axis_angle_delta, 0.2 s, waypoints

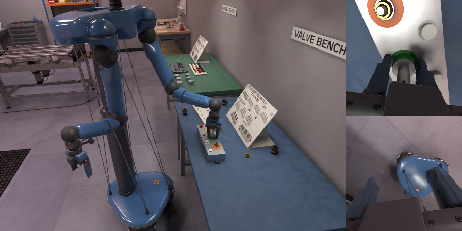R 43 -513 153, 0 0 -100, -99 12 0, 94. L 565 87 77, 0 0 -100, -100 -4 0, 44. Base. Camera 798 -1105 959, -33 79 -52, 93 37 -3

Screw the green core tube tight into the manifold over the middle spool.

right position: 0.0 0.0 0.0
left position: 0.0 0.0 0.0; rotation: 0.00 0.00 1.00 8.5
base: 0.0 0.0 0.0
